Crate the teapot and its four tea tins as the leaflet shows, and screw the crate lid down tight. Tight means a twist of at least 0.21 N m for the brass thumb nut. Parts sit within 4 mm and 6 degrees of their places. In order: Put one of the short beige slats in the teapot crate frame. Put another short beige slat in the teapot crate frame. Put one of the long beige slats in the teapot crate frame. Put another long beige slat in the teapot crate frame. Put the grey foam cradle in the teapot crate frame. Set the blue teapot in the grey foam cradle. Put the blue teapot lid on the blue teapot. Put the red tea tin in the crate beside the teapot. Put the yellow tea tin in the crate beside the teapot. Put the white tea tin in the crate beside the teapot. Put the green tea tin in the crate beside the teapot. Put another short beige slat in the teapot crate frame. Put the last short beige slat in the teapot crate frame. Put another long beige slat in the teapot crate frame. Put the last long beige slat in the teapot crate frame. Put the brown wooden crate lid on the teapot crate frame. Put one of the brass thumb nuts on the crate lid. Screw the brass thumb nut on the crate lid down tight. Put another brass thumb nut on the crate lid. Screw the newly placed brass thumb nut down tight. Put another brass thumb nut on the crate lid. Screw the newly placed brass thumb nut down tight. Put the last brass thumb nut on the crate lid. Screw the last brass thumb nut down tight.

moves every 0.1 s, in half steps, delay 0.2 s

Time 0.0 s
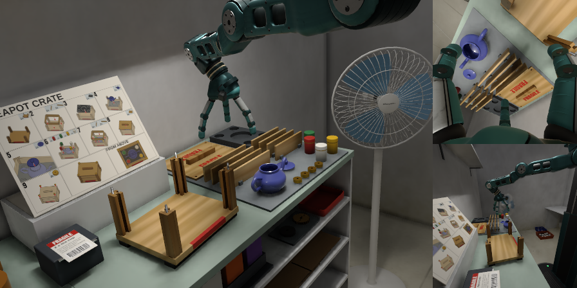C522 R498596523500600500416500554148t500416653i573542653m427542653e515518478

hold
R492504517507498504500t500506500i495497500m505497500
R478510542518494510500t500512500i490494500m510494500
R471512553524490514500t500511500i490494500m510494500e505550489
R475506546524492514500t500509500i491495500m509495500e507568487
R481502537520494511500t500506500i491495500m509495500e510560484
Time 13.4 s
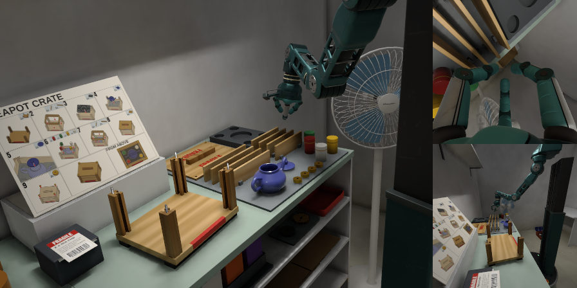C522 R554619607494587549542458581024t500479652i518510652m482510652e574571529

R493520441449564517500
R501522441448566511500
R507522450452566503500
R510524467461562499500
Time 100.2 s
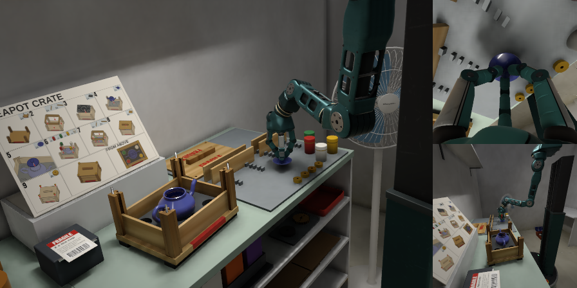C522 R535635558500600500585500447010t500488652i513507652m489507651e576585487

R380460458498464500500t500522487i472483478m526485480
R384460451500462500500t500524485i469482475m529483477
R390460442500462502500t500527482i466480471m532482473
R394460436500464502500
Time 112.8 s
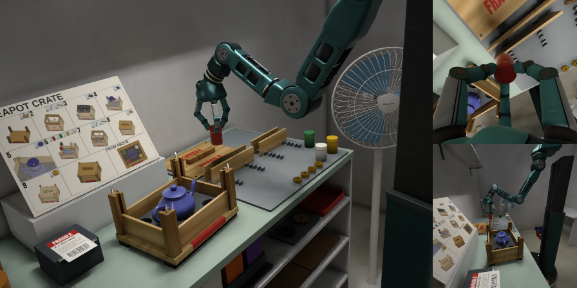C522 R484602545501600501596500471032t500476651i521512651m479512651e545573501

R433476390500476500500
R438486385500476500500
R446496379500476502500
R453502376498474501500
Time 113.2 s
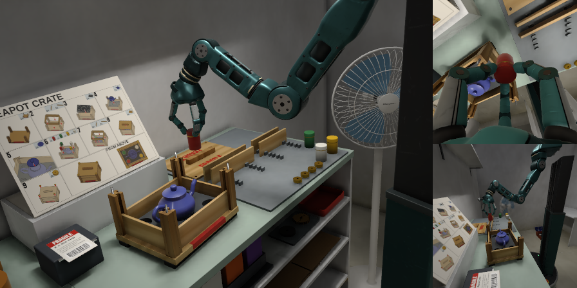C522 R469596522500600501599500488032t500476651i521512651m479512651e537571493

R462508374498474500500
R466510373500476500500
R475510371500476502500
R481514370498476501500
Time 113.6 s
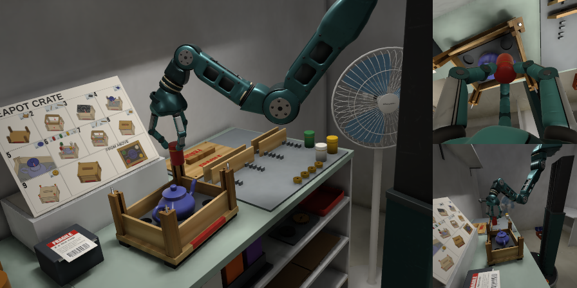C522 R459597496500600501600500506032t500476651i521512651m479512651e533571483

R491526373498476500500
R497542382500478500500
R500574414500484502500
R501598451498492501500
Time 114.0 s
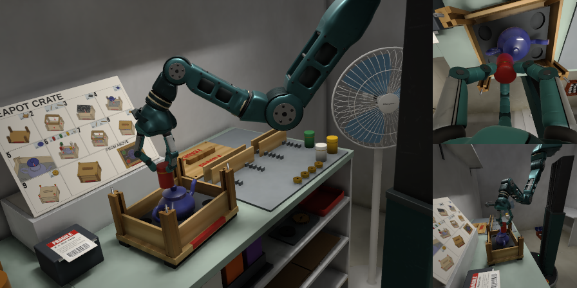C522 R456602468500600501597499524032t500476651i521512651m479512651e533571472

R503592480
R503566497
R501534504500500502500
hold
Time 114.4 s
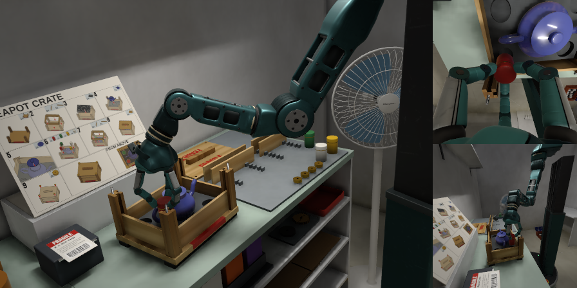C522 R456619458500600500596500529032t500476651i521512651m479512651e537574470

hold
R500500500
hold
R500506500
